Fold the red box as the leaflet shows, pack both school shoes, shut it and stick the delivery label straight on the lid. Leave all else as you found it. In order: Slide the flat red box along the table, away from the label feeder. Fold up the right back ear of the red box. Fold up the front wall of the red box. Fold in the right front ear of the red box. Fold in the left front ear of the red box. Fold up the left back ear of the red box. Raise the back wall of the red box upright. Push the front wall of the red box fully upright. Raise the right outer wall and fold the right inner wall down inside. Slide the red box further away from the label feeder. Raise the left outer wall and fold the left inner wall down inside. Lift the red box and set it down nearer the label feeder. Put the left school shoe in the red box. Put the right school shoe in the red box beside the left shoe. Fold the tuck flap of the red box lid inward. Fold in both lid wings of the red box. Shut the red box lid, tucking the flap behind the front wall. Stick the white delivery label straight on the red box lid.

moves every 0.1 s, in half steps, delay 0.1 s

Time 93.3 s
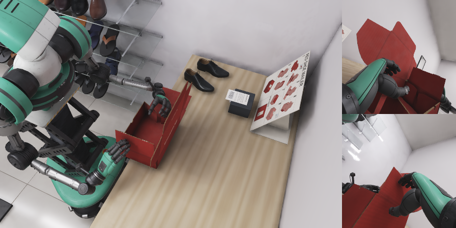C553 R451763401571525565517403519077t515501624i520593625m504593625r487593621l473594607e340771395 L484767452463504407424556533053t523484625i521417625m504416625r487415621l474412609e405770523

R525500542442496511500 L502514499499500511500
R521504537442496515500
R518506530446498520500i501500501
R518510523449498523500
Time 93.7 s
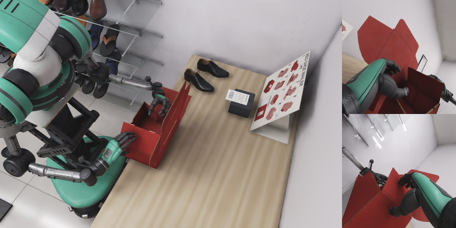C553 R456764408566554552523419554076t515501624i521592625m504593625r487593621l473594607e341768385 L484767452462504407422552534055t519486625i521417625m504416625r487415621l475411608e405770524

R517512520449498523500i500500501
R518516515449498525500
R517518513450498527500
R518524511451498529500
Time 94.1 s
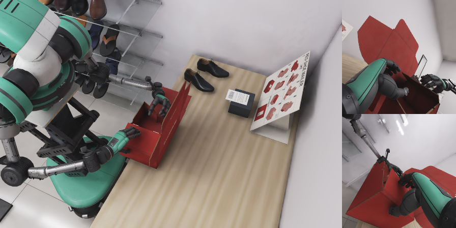C553 R458767412555579529533448579077t515501624i521592626m504593625r487593621l473594607e347762373 L484767452462504407422552534054t519485625i521417625m504416625r487415621l475411609e405770524

R521530508449498530500
R525538504451500529500
R526540502455500530500
R517528501471500520500
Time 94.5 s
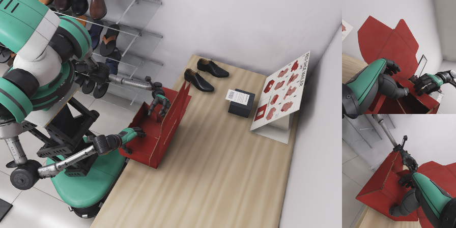C553 R462773413537593500539485591077t515501624i521593626m504593625r487593621l473594607e361757368 L484766452462504407422552534055t520486625i521417625m504416625r487415621l475412609e405770524

hold
hold
hold
R504514494500506500500t500506500i500496500m500495500r500494500l500496502
